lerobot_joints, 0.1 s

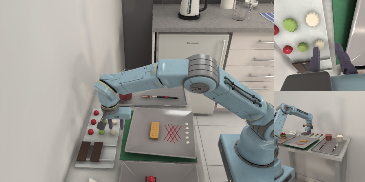R joints -20 46 -35 78 5 77 51, 659 7 46, 0 -1 -100, -100 1 0, 33. Torso joints 434. Camera 507 718 728, 6 -81 -58, -100 -6 -2
{"j1.pos": -20.2, "j2.pos": 45.7, "j3.pos": -35.2, "j4.pos": 77.6, "j5.pos": 4.9, "j6.pos": 77.0, "j7.pos": 50.7, "grip.pos": 46, "t1.pos": 434.0}

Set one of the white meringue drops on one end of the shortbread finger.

{"j1.pos": -19.1, "j2.pos": 47.9, "j3.pos": -34.5, "j4.pos": 73.8, "j5.pos": 4.8, "j6.pos": 78.5, "j7.pos": 50.4, "grip.pos": 46, "t1.pos": 434.1}
